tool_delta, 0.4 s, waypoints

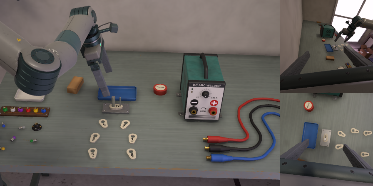R -89 826 1233, 28 96 6, 0 7 -100, 128. L -426 651 1551, 87 36 -34, -21 -34 -91, 128. Camera 964, 2 58 81, 100 -3 0

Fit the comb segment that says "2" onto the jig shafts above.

R496500494501500500500 L500499501
